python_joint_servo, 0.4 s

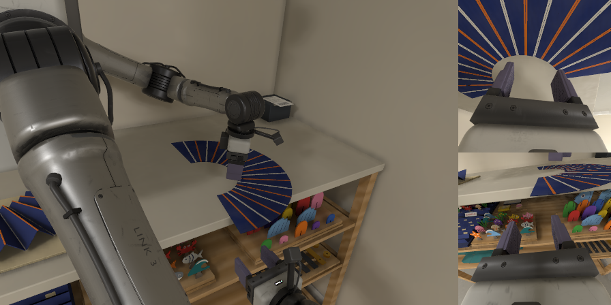R joints 7 56 -44 86 156 -68 52, 360 -276 802, 4 100 0, 100 -4 9, 56. L joints 63 8 -80 92 64 -100 44, 457 -47 889, -3 7 -100, -59 -80 -3, 68. Torso joints 429. Base. Camera 19 -650 1315, 50 73 -46, 84 -54 7
right.servo_j([0.130, 0.969, -0.760, 1.505, 2.715, -1.194, 0.910])
right.gripper.move(0.056)
left.servo_j([1.100, 0.142, -1.399, 1.599, 1.125, -1.744, 0.759])
left.gripper.move(0.068)
torso.move(0.429)
base.move(0.000, 0.000, 0.000)

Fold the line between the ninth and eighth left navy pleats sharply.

right.servo_j([0.112, 0.934, -0.717, 1.520, 2.663, -1.181, 0.951])
left.servo_j([1.149, -0.028, -1.505, 1.511, 1.160, -1.751, 0.341])
left.gripper.move(0.056)
